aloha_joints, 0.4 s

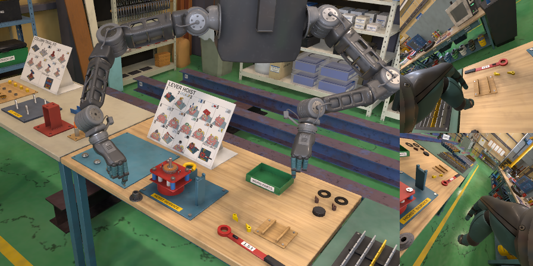R joints 8 81 -37 81 127 -43 -77, 437 -529 173, 0 0 -100, 70 72 0, 26, tips 15 18 124, 15 76 125, 6 43 74, -10 40 66. L joints 41 43 -76 117 21 -63 55, 446 76 194, -1 0 -100, -92 39 1, 17, tips 15 -25 125, 15 -69 125, 6 -43 74, -10 -40 66. Torso joints 607. Base. Camera 1591 -338 947, -88 6 -46, 6 100 2
[0.722, 0.759, -1.319, 2.042, 0.369, -1.108, 0.955, 0.17, 0.015, -0.025, 0.125, 0.015, -0.069, 0.125, 0.006, -0.043, 0.074, -0.010, -0.040, 0.066, 0.136, 1.407, -0.648, 1.414, 2.222, -0.742, -1.352, 0.27, 0.015, 0.018, 0.124, 0.015, 0.076, 0.125, 0.006, 0.043, 0.074, -0.010, 0.040, 0.066, 0.607, 0.000, 0.000, 0.000]

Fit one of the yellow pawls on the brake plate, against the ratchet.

[0.722, 0.758, -1.319, 2.042, 0.368, -1.109, 0.956, 0.17, 0.015, -0.025, 0.125, 0.015, -0.069, 0.125, 0.006, -0.044, 0.074, -0.010, -0.040, 0.066, 0.136, 1.407, -0.648, 1.413, 2.223, -0.743, -1.353, 0.28, 0.015, 0.018, 0.124, 0.015, 0.076, 0.125, 0.006, 0.043, 0.075, -0.010, 0.040, 0.066, 0.607, 0.004, 0.003, -0.035]
